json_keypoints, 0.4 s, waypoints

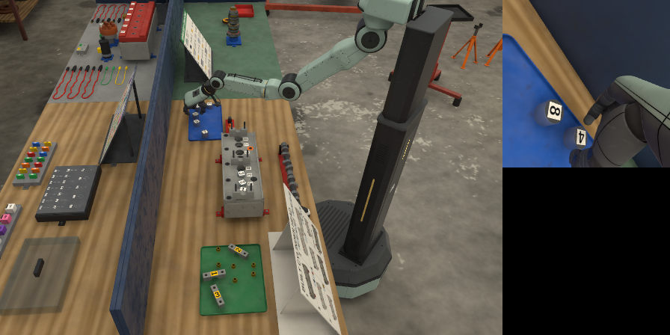R 805 263 40, 26 -27 -93, 72 70 0, 28, tips 19 24 149, 20 89 150, 8 53 89, -14 48 80. Base. Camera -453 1496 1247, 44 -60 -67, -80 -60 2
{"arm": {"points": [773.6, 294.9, 151.2, 787.6, 246.3, 39.8, 821.8, 279.5, 39.8], "thumb": [19.2, 23.9, 148.7], "index": [19.8, 89.0, 150.3], "middle": [7.6, 52.5, 89.3], "ring": [-13.6, 48.1, 79.6]}, "base": [0.0, 0.0, 0.000]}

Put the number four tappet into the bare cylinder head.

{"arm": {"points": [773.0, 294.7, 144.7, 790.5, 249.3, 33.3, 818.1, 276.4, 33.4], "thumb": [19.3, 29.6, 148.7], "index": [19.9, 79.9, 150.4], "middle": [7.5, 52.4, 88.6], "ring": [-13.6, 48.1, 79.7]}, "base": [0.2, 0.0, 0.000]}
